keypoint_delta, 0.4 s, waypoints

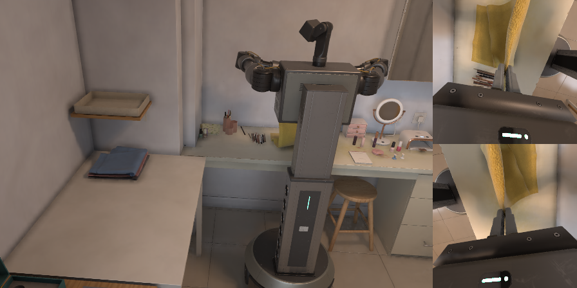R 665 814 2027, -21 97 15, 5 -14 99, 5. L 474 812 2041, 23 96 13, -4 15 -99, 6. Base. Camera 1062, 1 46 89, 100 -3 0

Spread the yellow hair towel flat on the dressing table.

R500437513503499520504492528 L503436513498500519499493526 B500500500
